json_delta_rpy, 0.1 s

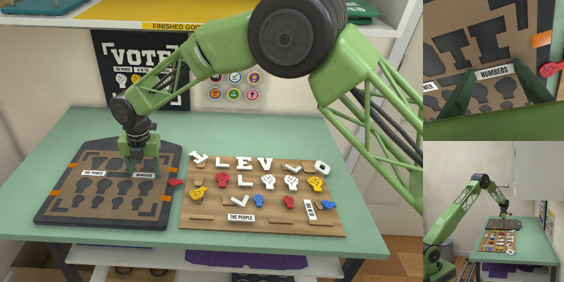R 1003 38 26, 0 0 -100, -86 -50 0, 70. Base. Camera 487 472 648, 42 -67 -61, -84 -54 2

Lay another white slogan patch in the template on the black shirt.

{"arm": {"grip": 0.66}}
